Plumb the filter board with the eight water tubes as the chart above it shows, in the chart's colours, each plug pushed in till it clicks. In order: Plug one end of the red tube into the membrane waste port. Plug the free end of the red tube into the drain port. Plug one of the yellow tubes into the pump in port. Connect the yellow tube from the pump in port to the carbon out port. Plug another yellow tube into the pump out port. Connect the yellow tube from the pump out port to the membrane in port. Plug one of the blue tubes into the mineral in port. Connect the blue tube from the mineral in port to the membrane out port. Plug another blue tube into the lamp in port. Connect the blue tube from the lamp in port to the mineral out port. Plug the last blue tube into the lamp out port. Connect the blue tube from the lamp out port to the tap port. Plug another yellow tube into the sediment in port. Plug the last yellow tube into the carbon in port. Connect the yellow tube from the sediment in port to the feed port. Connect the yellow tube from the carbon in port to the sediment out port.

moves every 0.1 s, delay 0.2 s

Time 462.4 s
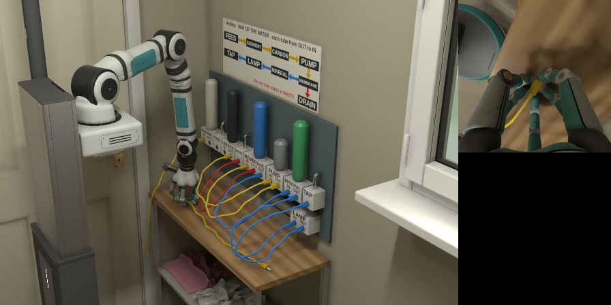C522 R461782824493599513599505513031t500476647i525491647m514519647r486520646l477493647e453621799

Rt500503500i495502500r502496500l504501500
Ri494503500r502498500
Rr501500500l501500500
Ri497502499m498498499r502498499l503501499
Ri493504498m500500499r501498499l502501499
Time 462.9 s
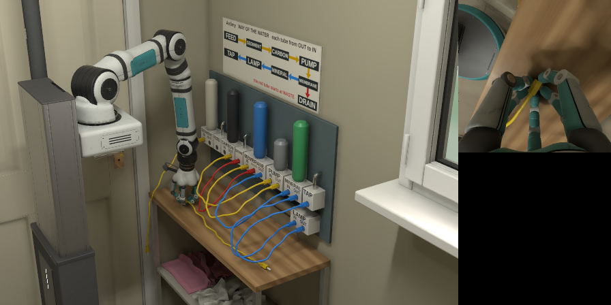C522 R462782824493599513599505513022t500482647i524491648m511514647r488516647l481494647e453620799

Ri492504498m500501500
Ri490505498r501498499l502501499
Rt500502500i494504498m499499500r501499499
Ri492504498
Rt500503498i492504496m498496498r504496497l506502497
Rt500507496i484506492m494491494r508489493l514504493
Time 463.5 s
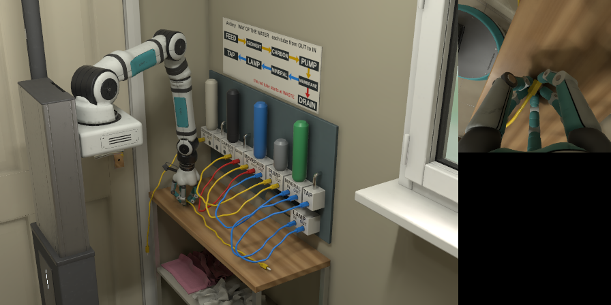C522 R462782824493599514599505513022t500482647i523491648m511515646r488516647l481494647e453620798

Rt500512493i477509487m490486490r513483489l521506488
Rt500514491i470511482m487483486r515478484l526508483
Rt500514491i470511481m487483486r515478483l526510482
Ri471511482r514479484l524510483
